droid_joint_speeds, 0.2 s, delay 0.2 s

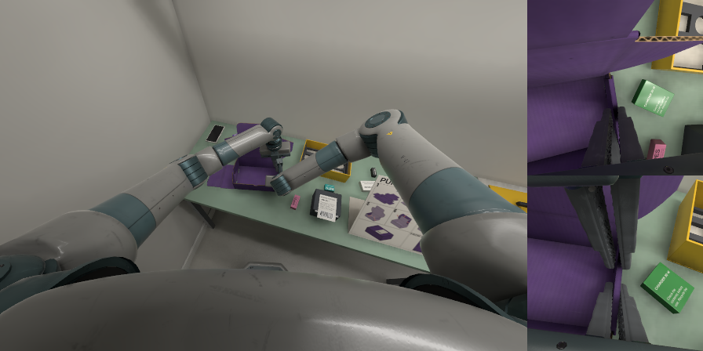R joints 75 11 -132 99 -155 67 -54, 593 -53 40, 58 -2 -81, -3 -100 0, 9. L joints 51 6 -64 70 54 -84 51, 630 -49 85, -1 -19 -98, -3 -98 19, 10. Torso joints 895. Base. Head 3 57. Camera 121 4 807, 54 3 -84, 5 -100 0

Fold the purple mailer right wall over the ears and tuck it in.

[0.00, 0.00, 0.00, 0.01, -0.01, 0.01, 0.01, 0.93, 0.00, 0.00, 0.00, 0.02, -0.01, 0.00, 0.01, 0.88, 0.001, 0.002, -0.001, 0.00, 0.00, 0.00]
